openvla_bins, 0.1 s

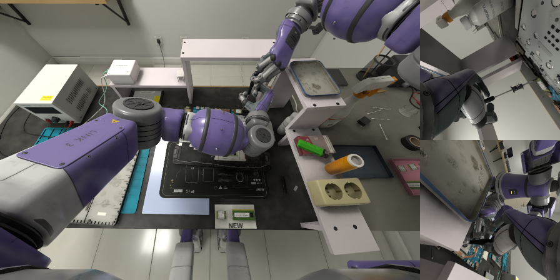R 144 -200 439, -57 28 77, -15 89 -43, 6, tips 15 38 124, 24 59 125, 6 58 124, -11 43 55. L 134 -179 497, -43 -75 50, -89 43 -12, 8, tips 17 -30 106, 18 -64 108, 7 -44 74, -10 -40 66. Base. Head 0 63. Camera 503, 0 -46 -89

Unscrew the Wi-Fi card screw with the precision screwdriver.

128 128 128 128 128 128 0 128 128 128 128 128 128 128 128 128 128 128 128 128 128 128 128 128 128 22 128 128 128 128 128 128 128 128 128 128 128 128 128 128 128 128 128
